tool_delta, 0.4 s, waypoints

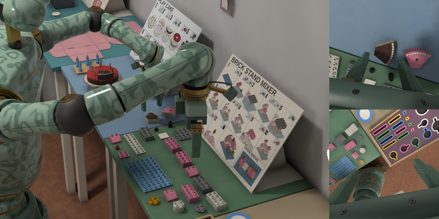R 74 742 1105, 0 100 0, 6 0 -100, 110. L -40 1013 1723, 0 100 1, 85 0 53, 56. Base. Camera 1081, 0 51 86, 100 -1 0

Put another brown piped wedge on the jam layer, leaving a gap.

R500500500 L499501547500500500500 B500500500
